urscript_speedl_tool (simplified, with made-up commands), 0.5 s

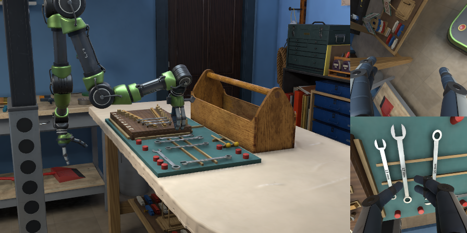R 12 479 1809, 4 99 -9, 36 -10 -93, 22, tips 0 -20 146, 12 19 147, -12 19 146. L -573 783 2321, 49 84 22, -52 49 -70, 126, tips 0 75 145, 12 -74 147, -12 -74 147. Base. Camera 1528, 0 23 97, 100 0 0

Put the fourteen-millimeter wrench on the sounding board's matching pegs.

right: speedl(in_tool([0.016, 0.113, 0.039, 0.01, 0.00, 0.00]), a=5)
right: rq_move(210)
right: set_thumb([0.000, 0.000, 0.000])
right: set_index([0.000, 0.000, 0.000])
right: set_middle([0.000, 0.000, 0.000])
left: speedl(in_tool([0.001, 0.000, 0.000, 0.00, 0.00, 0.00]), a=5)
left: rq_move(0)
left: set_thumb([0.000, 0.000, 0.000])
left: set_index([0.000, 0.000, 0.000])
left: set_middle([0.000, 0.000, 0.000])
set_base([0.000, 0.000, 0.000])
